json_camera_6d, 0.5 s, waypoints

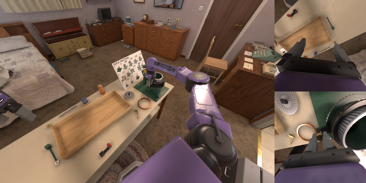R 110 -69 831, 0 69 73, 72 -50 48, 22. L -470 106 358, 0 68 73, -100 6 -6, 94. Base. Head -32 47. Camera 1484, 0 -68 -73
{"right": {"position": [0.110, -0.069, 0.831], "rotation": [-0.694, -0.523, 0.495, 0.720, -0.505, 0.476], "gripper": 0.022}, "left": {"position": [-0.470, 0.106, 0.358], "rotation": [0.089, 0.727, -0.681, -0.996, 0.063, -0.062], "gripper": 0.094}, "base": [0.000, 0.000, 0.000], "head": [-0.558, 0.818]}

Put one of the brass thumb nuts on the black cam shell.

{"right": {"position": [0.109, -0.056, 0.845], "rotation": [-0.693, -0.525, 0.494, 0.721, -0.505, 0.475], "gripper": 0.000}, "left": {"position": [-0.470, 0.106, 0.358], "rotation": [0.089, 0.727, -0.681, -0.996, 0.063, -0.062], "gripper": 0.094}, "base": [0.000, 0.000, 0.000], "head": [-0.558, 0.818]}
